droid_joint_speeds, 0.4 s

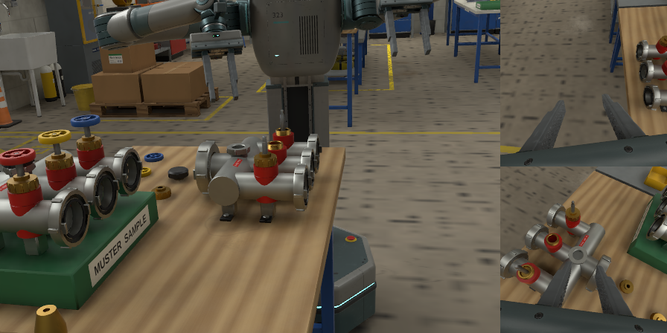R joints 90 47 -78 118 -114 81 58, 671 -189 237, 56 14 -82, 24 -97 0, 45. L joints 122 58 -103 132 75 -80 -103, 584 277 311, 61 1 -79, 3 -100 0, 70. Torso joints 681. Base. Camera 1989 -26 513, -94 -8 -33, -6 100 -6

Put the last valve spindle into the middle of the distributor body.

[-0.11, 0.29, -0.02, -0.15, -0.17, -0.01, 0.03, 0.65, -0.01, 0.00, -0.01, 0.01, -0.02, 0.01, 0.01, 0.46, 0.007, 0.000, 0.000, 0.000]
